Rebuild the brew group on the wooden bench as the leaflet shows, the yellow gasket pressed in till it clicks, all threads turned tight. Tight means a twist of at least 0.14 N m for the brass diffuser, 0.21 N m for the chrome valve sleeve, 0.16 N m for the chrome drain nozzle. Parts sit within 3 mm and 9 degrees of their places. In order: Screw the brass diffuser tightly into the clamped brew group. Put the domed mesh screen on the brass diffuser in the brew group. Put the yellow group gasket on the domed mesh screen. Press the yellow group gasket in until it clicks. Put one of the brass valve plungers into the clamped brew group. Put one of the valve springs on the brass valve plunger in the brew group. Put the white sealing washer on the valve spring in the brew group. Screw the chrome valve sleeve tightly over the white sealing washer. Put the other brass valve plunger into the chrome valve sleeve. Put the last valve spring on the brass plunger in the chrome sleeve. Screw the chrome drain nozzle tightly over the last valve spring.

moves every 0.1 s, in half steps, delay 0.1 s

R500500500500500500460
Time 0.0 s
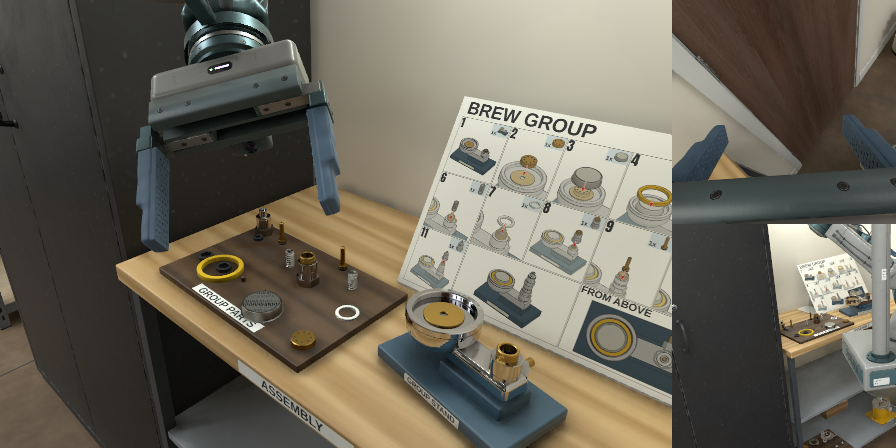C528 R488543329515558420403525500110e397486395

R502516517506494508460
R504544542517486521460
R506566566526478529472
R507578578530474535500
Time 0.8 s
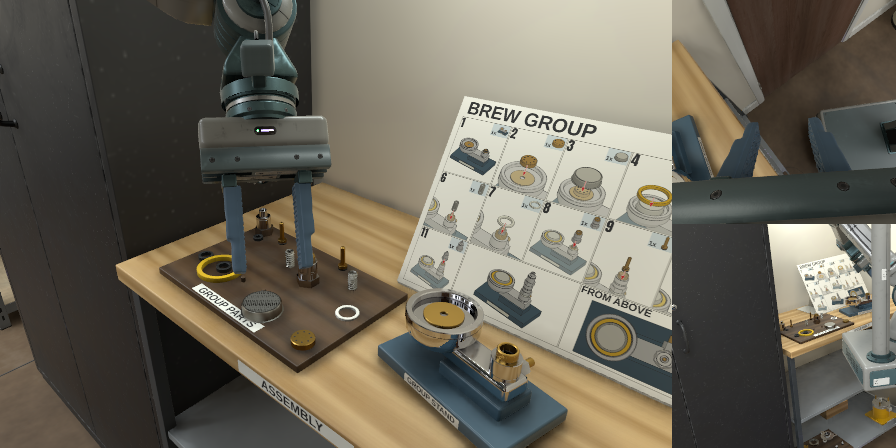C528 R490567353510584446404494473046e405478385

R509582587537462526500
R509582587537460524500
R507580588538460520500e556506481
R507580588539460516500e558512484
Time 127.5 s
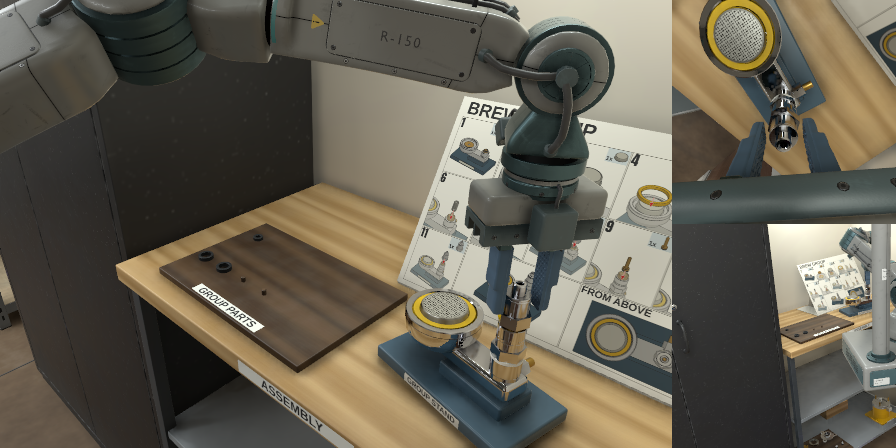C528 R548582363500600500596500526035e461514374

R500500500502380500500e501486488
R500500500502380500500
R500500500500382500500
R500498500500382500500
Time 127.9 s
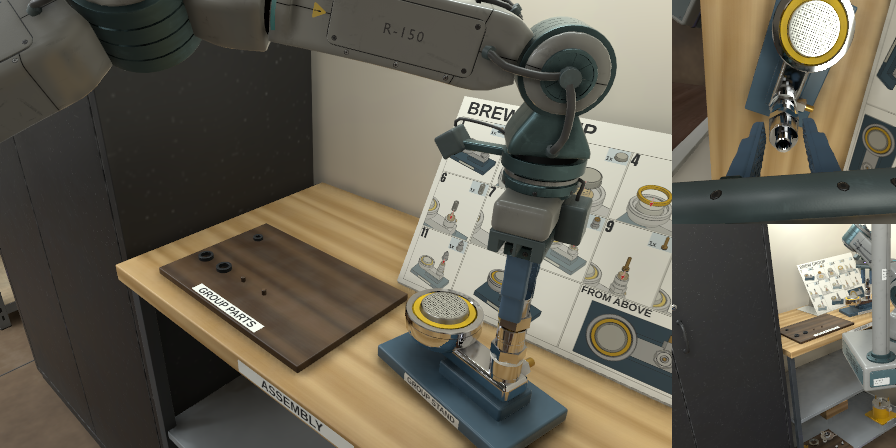C528 R548582363500600500542500591035e462510371

R498500500500380502500e502486484
R500500500500380500500
R500500500500382500500
R500498498500382500500e502486482
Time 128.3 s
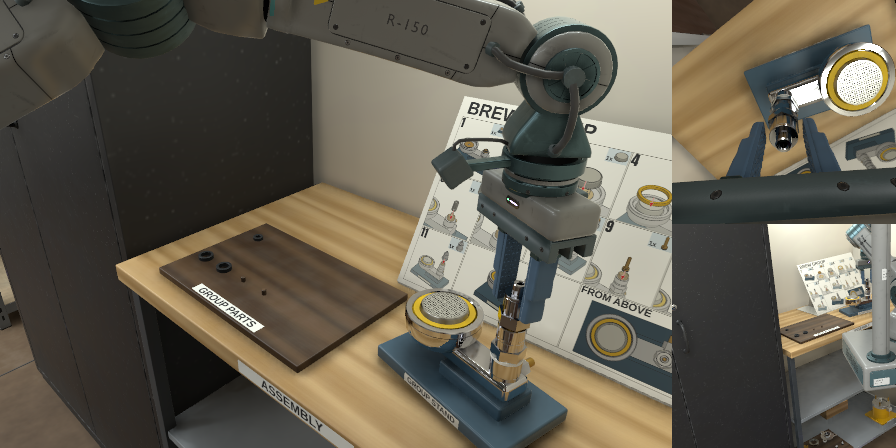C528 R548582363500600500457500590035e462507367

R500500498500380502500
R500500500500380502500
R500500500502382500500
R498500500502382500500e502488482
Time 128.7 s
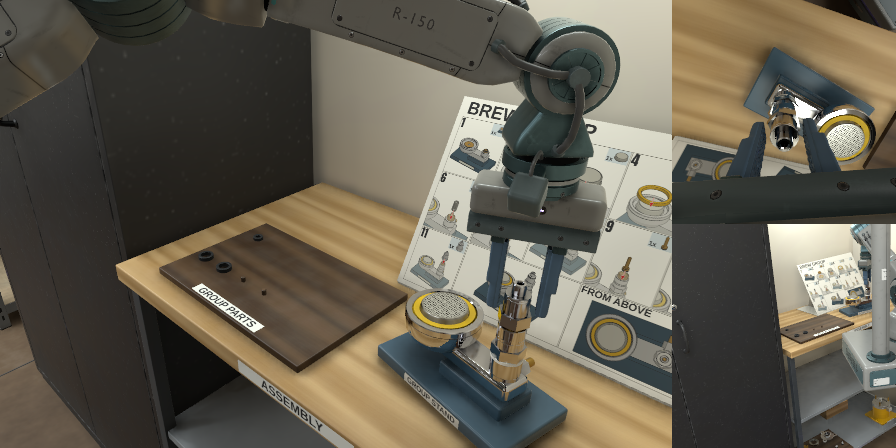C528 R548582363500600500403500525035e463504363

R500500500500382500500
R500500502500380500500
R500500500500380500500
R500500498500382500500e503492478
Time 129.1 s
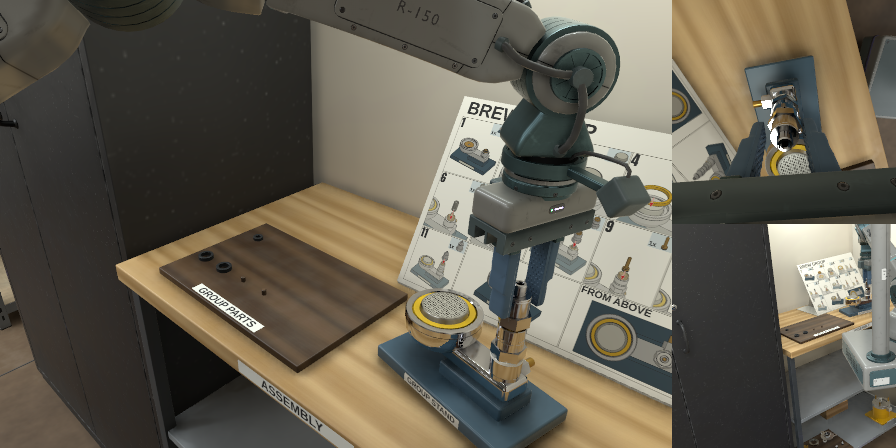C528 R548582363500600500418500442035e463501358

R500500500502390500465
R500500500502430500500
R500500500500474500500
hold
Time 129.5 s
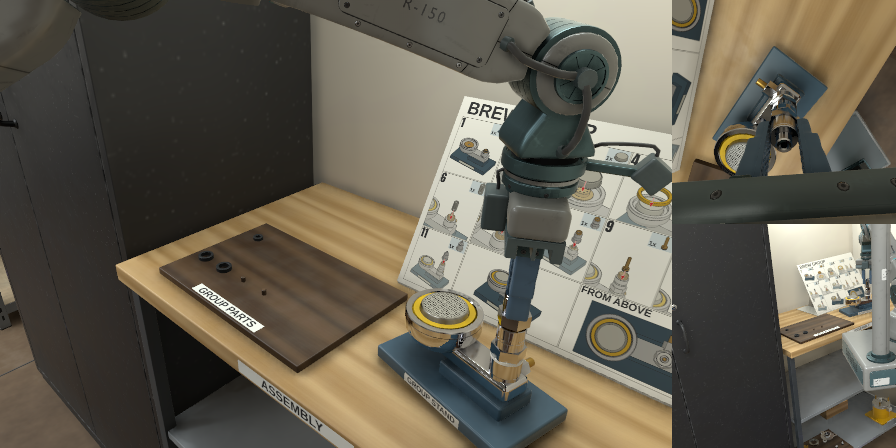C528 R548582363500600501478501403024e464500353

R500500500500508500500
R500500500500548500500
R500500500500592500500e496508524
R500500500498614500500
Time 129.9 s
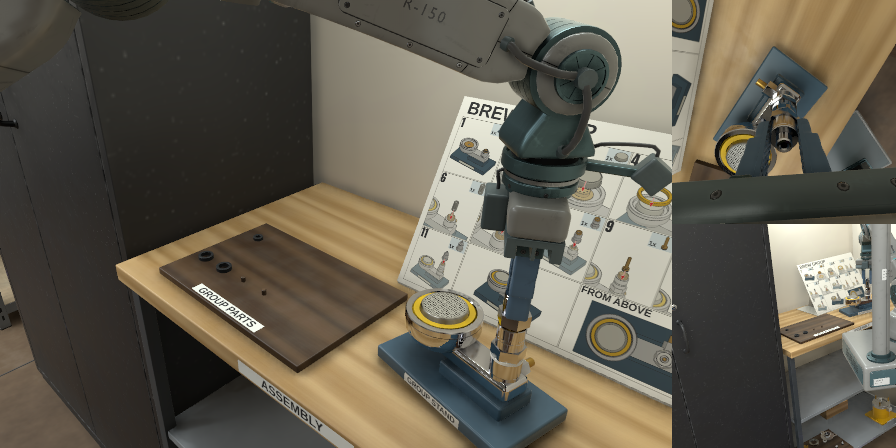C528 R548582363500600500466500406024e464500354

R500500500498618500500
R500500500498620500500
R500500500500620500500e497514526
R500498500498620500500
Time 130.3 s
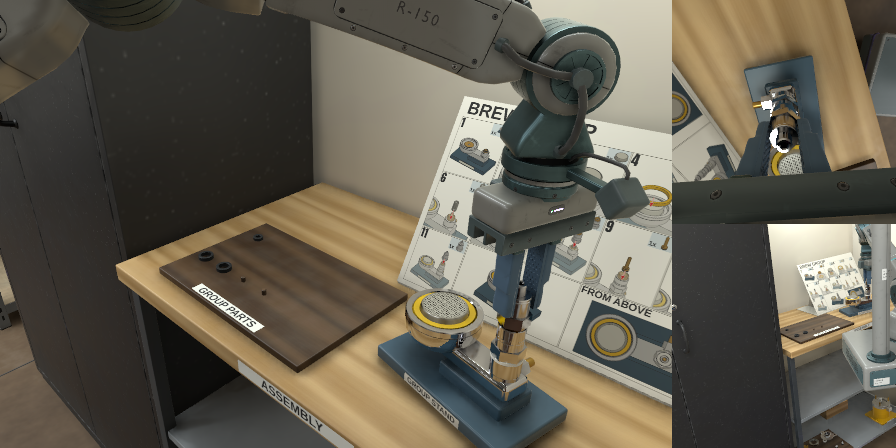C528 R548582363500600500407500464024e463502359

R500498500498618500500
R500498500498618500500
R500498500500620500500e498516522
R500498500500620498500
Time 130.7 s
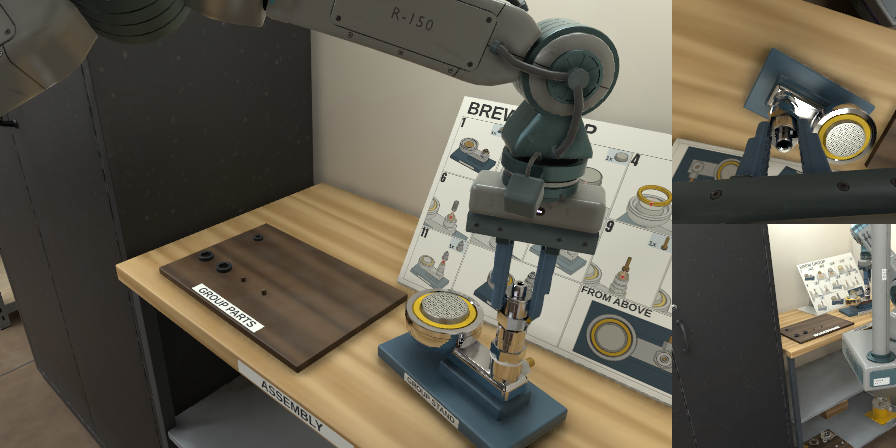C528 R548582363500600500412500548024e462505364

R500498500499618498500
R502498500498618500500
R502498500498620500500e499522520
R502498500499620498500
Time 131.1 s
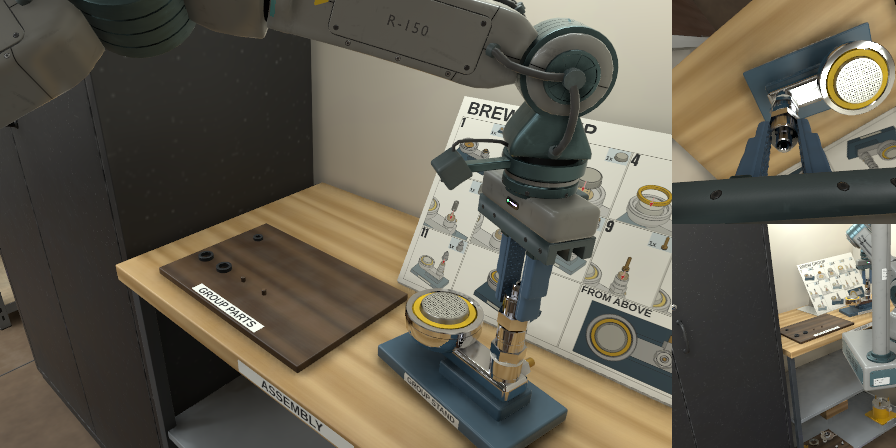C528 R548582363500600500480500598024e462508368

R502498500499618498500
R502498500498618500500
R502498500498620500500e498520518
R500498500498620500500
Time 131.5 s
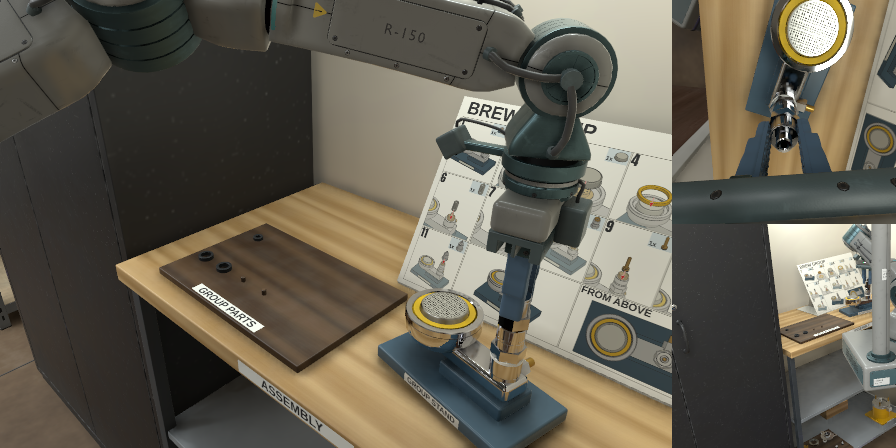C528 R548582363500600501562500578024e462511371

R500498500498618500500
R500498500498618500500e499518514
R500498500498620500500
R500498500498620500500
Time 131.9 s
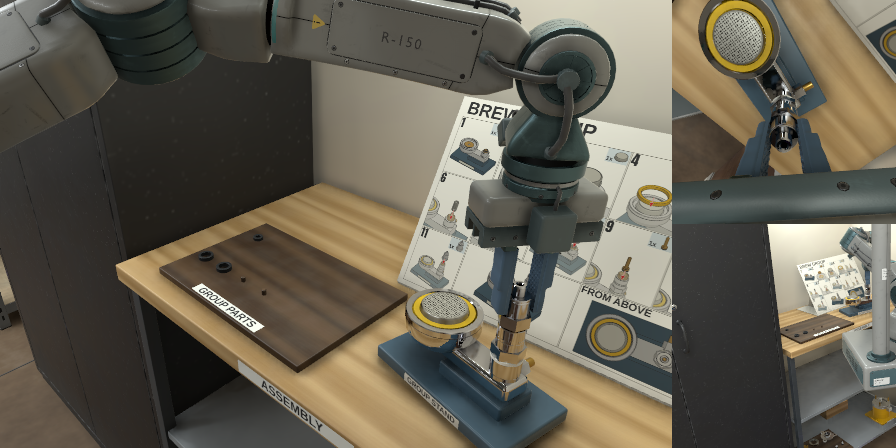C528 R548582363500600501600500503024e461515375

R500496500498612500511e501518511
R500496500498570500500
R500498500500526500500
R500500500500504500500
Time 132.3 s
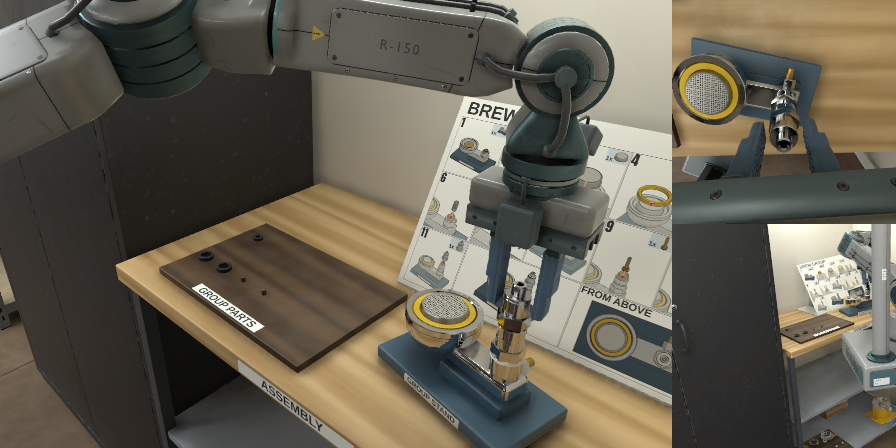C528 R548582363500600500576500435035e461518377

hold
hold
hold
hold
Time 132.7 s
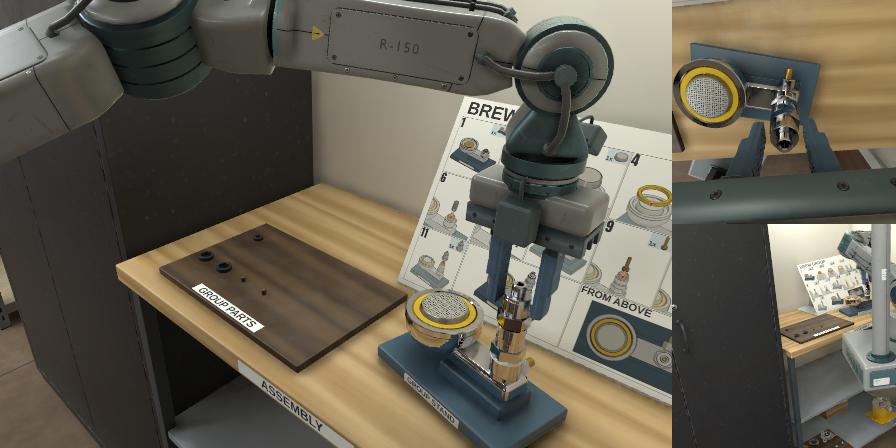C528 R548582363500600500575500433035e461518377

R500502500500452500500
R500500500500404500500
R499498498500382500500e502486492
R499500498500382502500
